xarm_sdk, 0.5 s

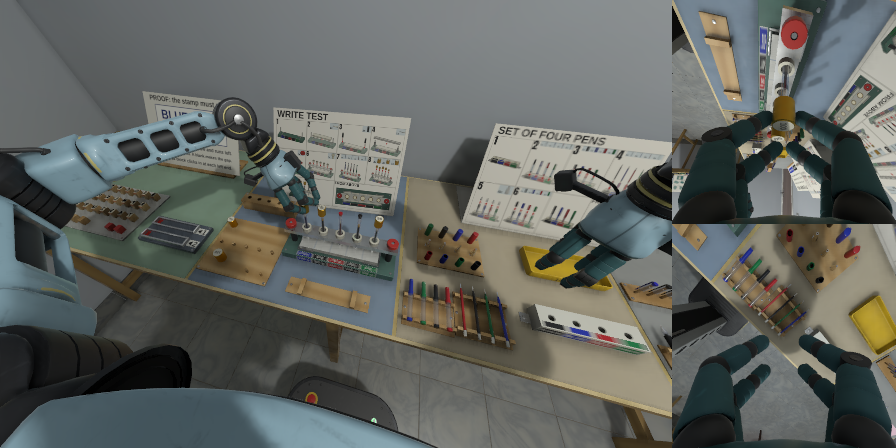R 391 -278 258, 0 0 -100, 76 -65 0, 30, tips 19 -23 131, 19 23 131, -19 24 131, -19 -23 131. L 479 181 194, 8 -52 -85, 98 17 -2, 20, tips 18 18 131, 19 -18 131, -19 -9 128, -19 10 129. Base. Head 15 50. Camera 127 20 567, 62 17 -77, 26 -97 0
right.set_servo_cartesian([390.6, -278.1, 258.3, 179.9, 0.0, 49.6])
right.set_gripper_position(226)
right.move_thumb(18.5, -22.8, 131.2)
right.move_index(18.6, 23.2, 131.2)
right.move_middle(-18.6, 23.5, 131.0)
right.move_ring(-18.6, -23.5, 131.1)
left.set_servo_cartesian([479.4, 181.1, 194.3, -179.0, 31.7, 100.5])
left.set_gripper_position(151)
left.move_thumb(18.5, 17.6, 131.4)
left.move_index(18.6, -18.4, 130.9)
left.move_middle(-18.6, -8.7, 128.5)
left.move_ring(-18.6, 10.1, 128.6)
base.move(0.0, 0.0, 0.0)
head.move(15.1, 49.9)

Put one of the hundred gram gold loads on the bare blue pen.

right.set_servo_cartesian([390.9, -278.1, 258.2, 179.9, 0.0, 49.6])
right.set_gripper_position(230)
right.move_thumb(18.6, -23.4, 131.8)
right.move_index(18.6, 23.8, 131.1)
right.move_middle(-18.6, 23.2, 130.9)
right.move_ring(-18.6, -23.2, 131.0)
left.set_servo_cartesian([479.6, 180.8, 193.7, -178.9, 31.8, 100.5])
left.set_gripper_position(301)
left.move_thumb(18.5, 27.5, 131.4)
left.move_index(18.6, -27.0, 131.1)
left.move_middle(-18.6, -25.7, 130.7)
left.move_ring(-18.6, 25.0, 130.9)
head.move(15.1, 49.8)
